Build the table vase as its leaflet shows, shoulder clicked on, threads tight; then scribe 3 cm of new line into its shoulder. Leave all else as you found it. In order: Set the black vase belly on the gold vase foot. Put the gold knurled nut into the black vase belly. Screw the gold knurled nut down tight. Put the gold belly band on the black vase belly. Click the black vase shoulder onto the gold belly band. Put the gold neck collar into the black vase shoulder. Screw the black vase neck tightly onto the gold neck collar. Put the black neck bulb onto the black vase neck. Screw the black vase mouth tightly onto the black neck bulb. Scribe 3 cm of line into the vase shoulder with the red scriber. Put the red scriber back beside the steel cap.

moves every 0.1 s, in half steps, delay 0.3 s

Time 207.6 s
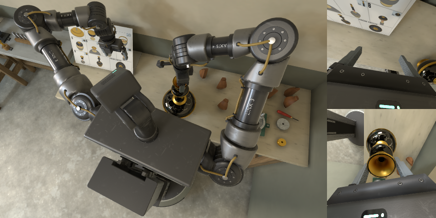C569 R510695351500600500510500599071e563599327 L425719407500600500597500474106e370636386

R500500500500614500500e508510506
R500500500502590501500
R500500500502546501500
R500500500500514500500
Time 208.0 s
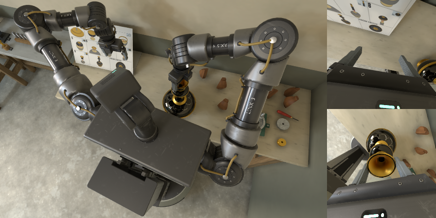C569 R510695351500600500579500561071e564601328 L425719407500600500597500474106e370636386

hold
hold
R500500500500500500513
hold
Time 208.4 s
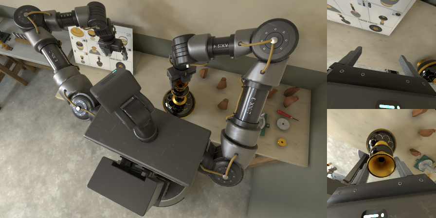C569 R510695351500600500590500543071e565602329 L425719407500600500597500474106e370636386

hold
hold
R500498500500474500500
R500498500500432500500
R500500500500400500500e494488491
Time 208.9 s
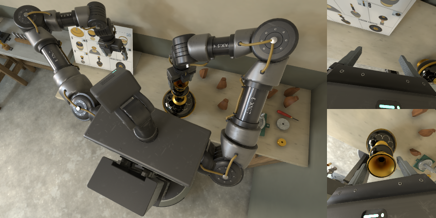C569 R510695351500600500590500543084e565602329 L425719407500600500597500474106e370636386

R498500499500388500500
R501500498500386500500
R501500498500386500500e496488492
R501500498500386500500
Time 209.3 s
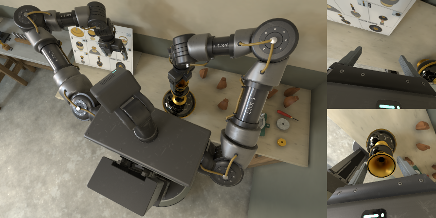C569 R510695351500600500566500575084e564601328 L425719407500600500597500474106e370636386

R500500500500386500500
R500500500500386500500e491488491
R500498500500386500500
R501498498500386500500
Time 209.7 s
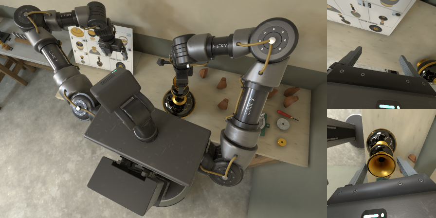C569 R510695351500600500490500600084e563598326 L425719407500600500597500474106e370636386

R500500500500386500500e491488491
R500500500500388500500
R500500500500388500500
R500500500502386501500e491488489
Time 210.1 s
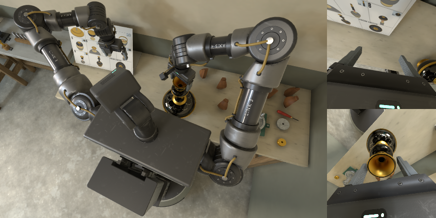C569 R510695351500600499421500561084e561596325 L425719407500600500597500474106e370636386

R501500498502386501500
R501500498500386500500
R500498500500386500500e489490492
R500500500500388500500
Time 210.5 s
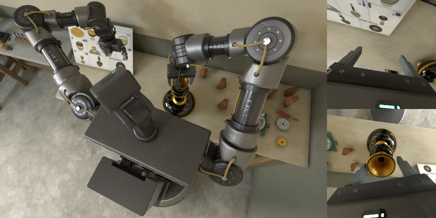C569 R510695351500600500401500485084e559594323 L425719407500600500597500474106e370636386

R500500500500386500500
R500500500500386500500e487488491
R500498500500386500500
R501500498500388500500
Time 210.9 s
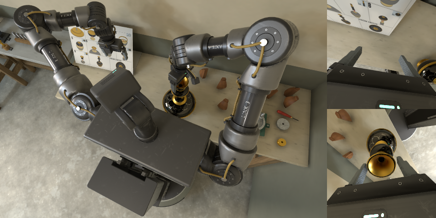C569 R510695351500600500443500418084e557592321 L425719407500600500597500474106e370636386

R501500498500386500500e488490489
R502500501500386500500
R500498500500386500500
R500500500500386500500e487492491
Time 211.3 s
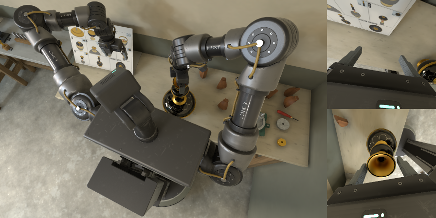C569 R510695351500600500520500402084e555590319 L425719407500600500597500474106e370636386

R500500500500386500500
R500500500500410500500
R500498500500454500500
hold
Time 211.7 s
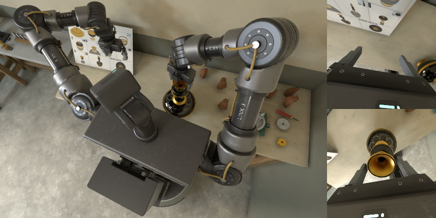C569 R510695351500600500585500447084e552588317 L425719407500600500597500474106e370636386

hold
R500500500500500500460
R500500500500500500460
R501500498500500500460
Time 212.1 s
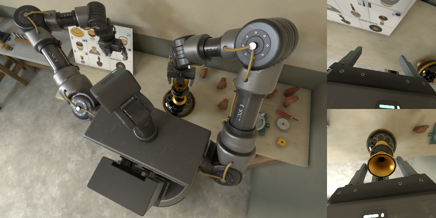C569 R510695351500600500599500486084e551587316 L425719407500600500597500474106e370636386

R500500500500502500490
R500500500500526500490
R500500500500568500490e504502505
R500500497500600500500
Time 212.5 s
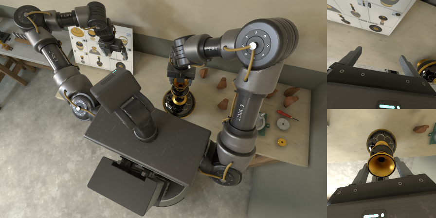C569 R510695351500600500599500486070e551587316 L425719407500600500597500474106e370636386

R500500500500610500500
R500500500500614500500e511510508
R498500499500614500500
R498500499500614500500
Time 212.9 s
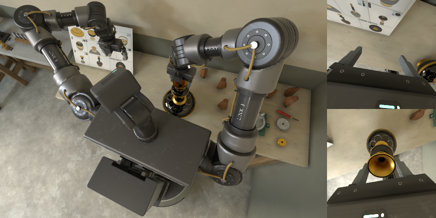C569 R510695351500600500585500448070e552588317 L425719407500600500597500474106e370636386

R498500499500612500500e511508508
R498500499500614500500
R498500499500614500500e510508507
R498500499500614500500
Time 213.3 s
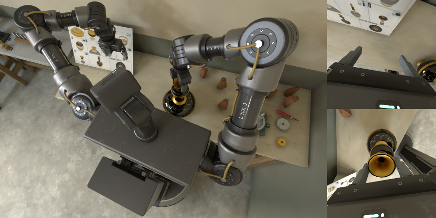C569 R510695351501600500520500402070e555590319 L425719407500600500597500474106e370636386

R500500500500612500500
R500500500500612500500e511510508
R500500500502614501500
R500500500502614501500
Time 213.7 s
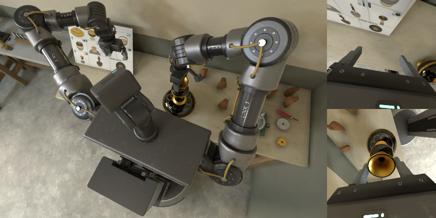C569 R510695351501600500443500418070e557592321 L425719407500600500597500474106e370636386

R500500500500614500500e509508509
R500500500500614500500
R500500500500614500500
R500500500500614500500e510510507
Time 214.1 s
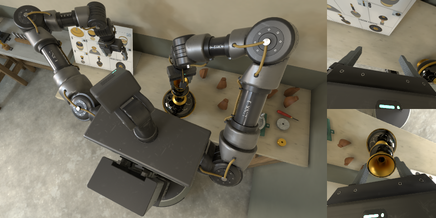C569 R510695351500600500401500484070e560594323 L425719407500600500597500474106e370636386

R500500500500614500500
R500500500500612500500
R500500500500614500500e508510506
R500500500500614500500
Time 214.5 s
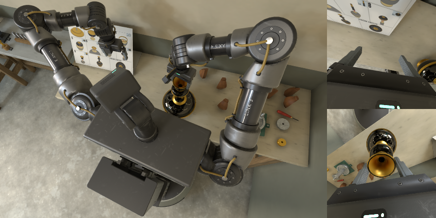C569 R510695351500600500421500561070e561596325 L425719407500600500597500474106e370636386

R500500500500612500500
R500500500500614500500e509510509
R500500500502614501500
R500500500502614501500e506508505
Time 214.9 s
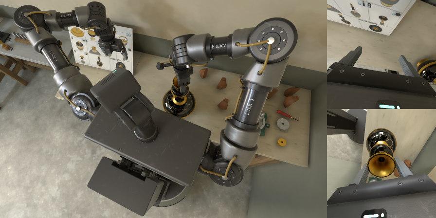C569 R510695351500600500500500600070e563599327 L425719407500600500597500474106e370636386

R500500500500614500500
R500500500500590500500
R500500500500546500500
hold
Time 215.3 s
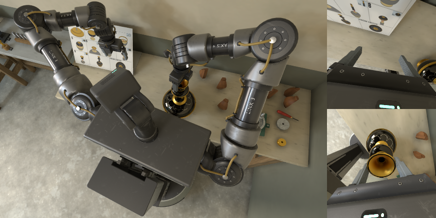C569 R510695351500600500572500569070e564601328 L425719407500600500597500474106e370636386

hold
R500500500500500500514
hold
hold
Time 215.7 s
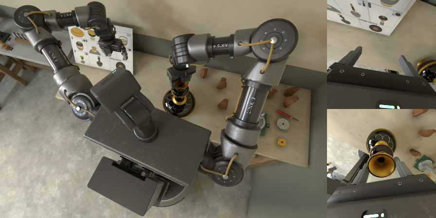C569 R510695351500600500590500544070e565602329 L425719407500600500597500474106e370636386

hold
R501500498500492500500
R501500498500456500500
R501500498500414500500e494486491
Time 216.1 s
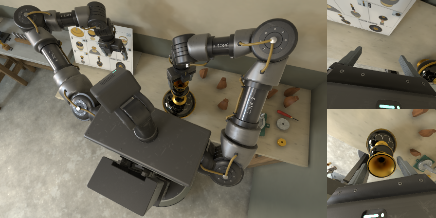C569 R510695351500600500590500544084e565602329 L425719407500600500597500474106e370636386

R498500499500392500500
R498498499500388500500
R500498500500388500500
R502500501502388501500e494488491
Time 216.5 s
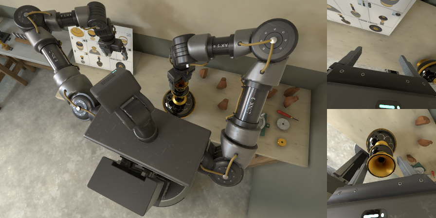C569 R510696351500600500573500568084e564601328 L425719407500600500597500474106e370636386

R501500498500388500500
R501500498500388500500
R498500499500388500500e491488491
R500500500500388500500
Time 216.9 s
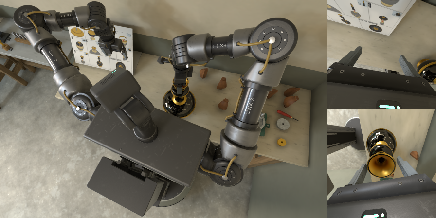C569 R510696351500600500492500600084e563598326 L425719407500600500597500474106e370636386

R500498500500388500500
R500498500500388500500e493488490
R500500500500388500500
R501500498500396500460
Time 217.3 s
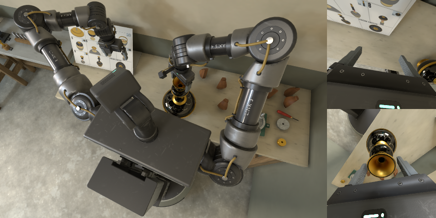C569 R510696351500600500429500571084e561597325 L425719407500600500597500474106e370636386

R500500500500432500460
R500500500500472500460
hold
R500500500502500501460
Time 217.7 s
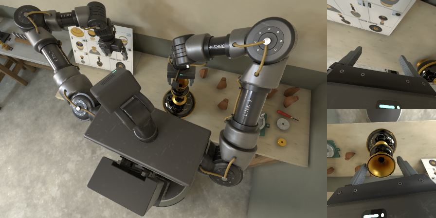C569 R510695351500600500400500500084e560595324 L425719407500600500597500474106e370636386

R500500500502500501490
R500500500499508502490
R500500500499542502490e503500500
R500500500500580500500
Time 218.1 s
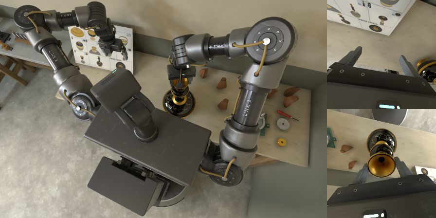C569 R510695351500600500401500488071e559595323 L425719407500600500597500474106e370636386

R500500500502602501500
R500502500502606501500
R500504500502606501500e509510509
R500508500502606501500
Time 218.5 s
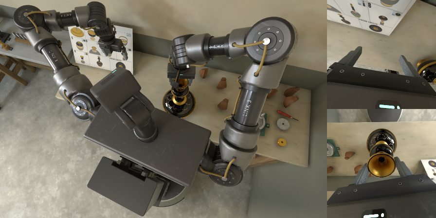C569 R510695351500600500401500516071e560595324 L425719407500600500597500474106e370636386

R500510500502606501500
R500514500500604503500e509518511
R500514500499594502500
R500514500500586500500
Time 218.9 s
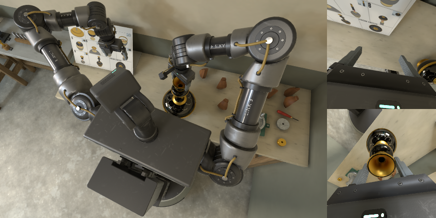C569 R510696351500600500439500579071e561597326 L425719407500600500597500474106e370636386

R500512500498580499500
R500512500500578500500
R500512500499578502500e503512510
R500512500499574502500
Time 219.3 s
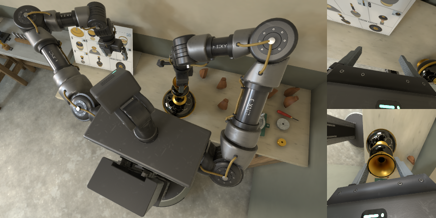C569 R510696351500600501510499599071e563600327 L425719407500600500597500474106e370636386

R500512500497552500500
hold
R501506498500506500500
hold
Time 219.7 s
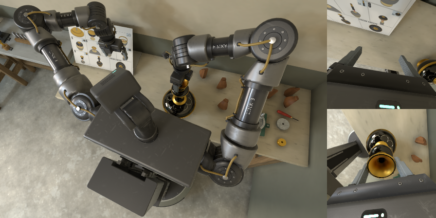C569 R510696351499600500554500584071e564601328 L425719407500600500597500474106e370636386

hold
R501502498500498500500
R501498498500498500527
hold
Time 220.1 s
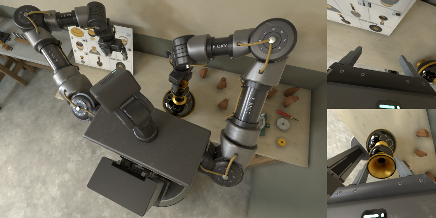C569 R510697351500600500562500578070e564601329 L425719407500600500597500474106e370636386

hold
hold
R500498500500498500500
hold
hold
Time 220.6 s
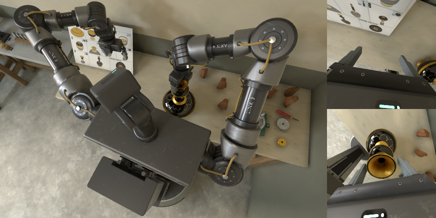C569 R510697351500600500562500579092e564601328 L425719407500600500597500474106e370636386

hold
R500500500500500500460
R500500500500500500460
R500500500500500500460
R501500498500500500460
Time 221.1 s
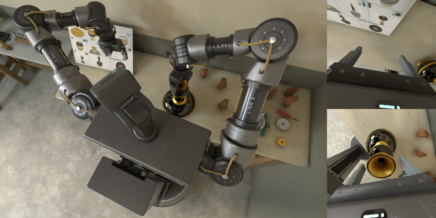C569 R510696351500600500561500579097e564601328 L425719407500600500597500474106e370636386

R501500498500500500460
R501500498500500500490
R501504498500502500490
R501508498500504500490
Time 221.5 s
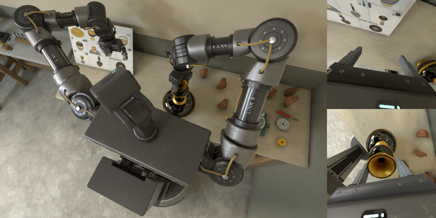C569 R510696351500600500561500579070e564601328 L425719407500600500597500474106e370636386

R501510498500514500500
R501510498500528500500
R500510500498540499500
R500510500498544499500
R501508498500538500500
R503508500500524500500
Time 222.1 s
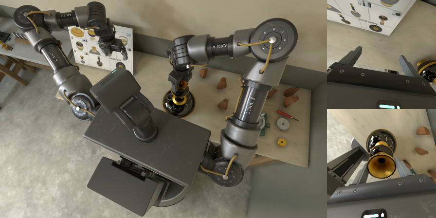C569 R510697351500600501568500573070e564602329 L425719407500600500597500474106e370636386

hold
R502508501
hold
R502504501500502500500
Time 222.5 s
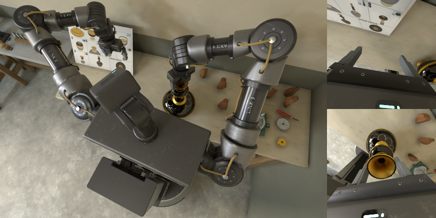C569 R510697351500600500582500557069e565603330 L425719407500600500597500474106e370636386

R502500501e498494496
R502498501500500500528
hold
hold
hold
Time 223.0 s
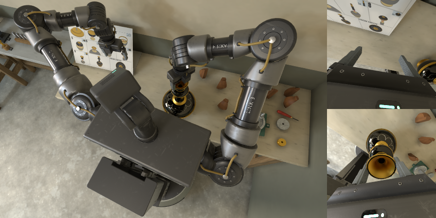C569 R510697351500600500583500556068e564603329 L425719407500600500597500474106e370636386

hold
hold
hold
hold
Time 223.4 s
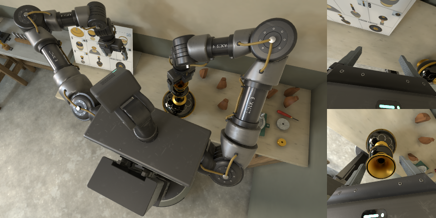C569 R510697351500600500583500556097e564602329 L425719407500600500597500474106e370636386

R500494500
R500488500
R501472498
R507456498
R522448496498498499500
R541450495497496498460
R569468493495494496460
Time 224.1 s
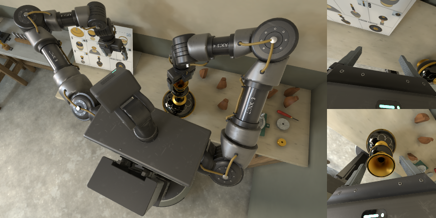C569 R510694351500600500583500556097e565601328 L425719407500600500597500474106e370636386

R592488493494492495460e554490463
R606510491492490494460e560500469
R610524489492490494461e559510476
R610536489492490494500e559518481
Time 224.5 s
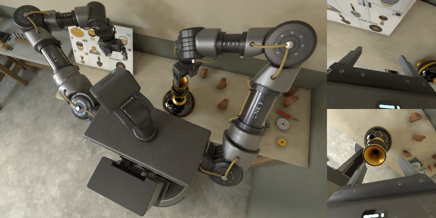C569 R518684350501600499581500558081e571596321 L425719407500600500597500474106e370636386

R610540489493492492500
R609542490493492492500
R609542490491490491500
R609542490493490492500
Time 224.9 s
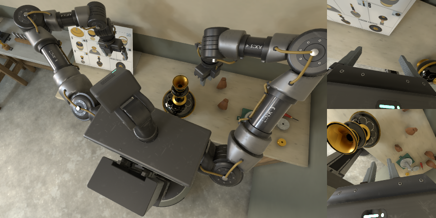C569 R540689348505600493577501564028e584597315 L425719407500600500597500474106e370636386

R609540490494490491500e542524483
R609540490494490491500e539524484
R606540491494490491500e537526487
R607542492493492492500e537528487
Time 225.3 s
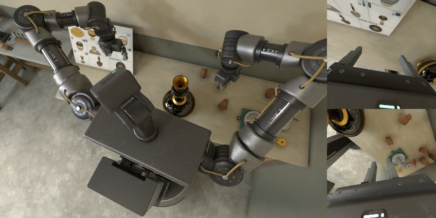C569 R563697346510599488572501569028e595603312 L425719407500600500597500474106e370636386

R610542491494492491500
R610542491494490491500
R609540490494490491500
R607540492494490491500
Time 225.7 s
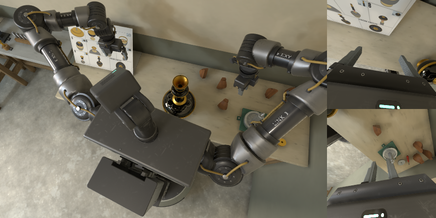C569 R585706344516597484568500574028e603609309 L425719407500600500597500474106e370636386

R609540493494490491500e525530493
R609540493496490492500e522528494
R609542493497490490500e530542492
R609544493497490490500e536554492
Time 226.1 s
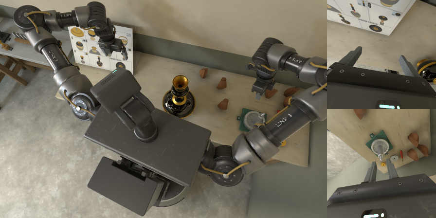C569 R607715342523596481562501578028e610616306 L425719407500600500597500474106e370636386

R606546493495492489500
R606548493495492489500e527556497
R602552495497490490500e528564496
R601556494497490490500e529572491
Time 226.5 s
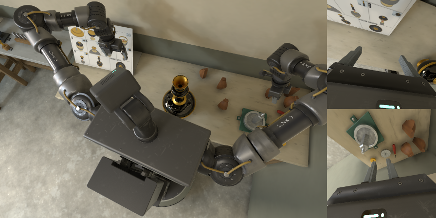C569 R633725340530593479556501583028e618627304 L425719407500600500597500474106e370636386

R595556495497492490500e524574495
R581558497498494493500e520576497
R562562500499494494500e514572501
R536566502e510568500
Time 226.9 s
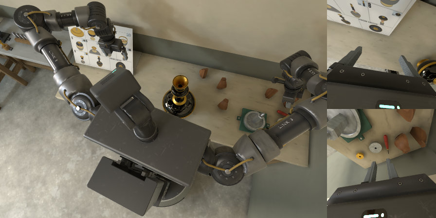C569 R651734338536591478551501586028e622637303 L425720407500600500597500474106e370636386

R516564502e506562502
R503558502e502552504
R500548503e502540501
R500532503e502530501
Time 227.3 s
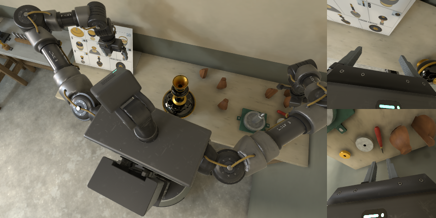C569 R665749337540589478548501588028e626656304 L425719407500600500597500474106e370636386

R500516500501500498500e504520498
R499504502e503508500
hold
hold
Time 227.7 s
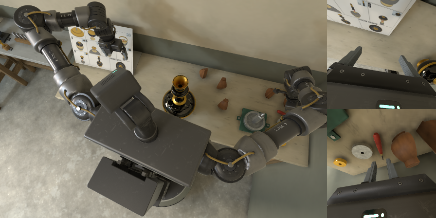C569 R665757337540589478548500588028e626662304 L425720407500600500597500474106e370636386

hold
hold
R500504500
R500512500
R500526497
